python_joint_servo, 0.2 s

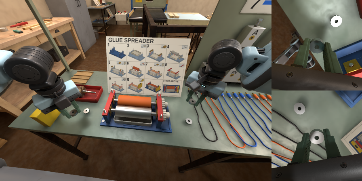R joints 125 46 -90 108 95 -93 -81, 492 -213 93, 1 0 -100, 60 80 0, 27. L joints 147 63 -112 131 101 -85 114, 386 273 96, 0 0 -100, 75 -66 0, 26. Torso joints 376. Base. Head 6 46. Camera 206 8 429, 69 7 -72, 10 -100 0
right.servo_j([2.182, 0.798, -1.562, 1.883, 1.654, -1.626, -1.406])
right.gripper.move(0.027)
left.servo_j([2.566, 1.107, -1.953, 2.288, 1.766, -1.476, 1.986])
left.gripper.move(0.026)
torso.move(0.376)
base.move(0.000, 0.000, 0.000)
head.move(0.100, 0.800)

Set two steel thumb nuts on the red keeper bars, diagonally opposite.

right.servo_j([2.241, 0.745, -1.531, 1.842, 1.714, -1.684, -1.794])
right.gripper.move(0.000)
left.servo_j([2.626, 1.022, -1.899, 2.248, 1.875, -1.512, 2.219])
left.gripper.move(0.000)
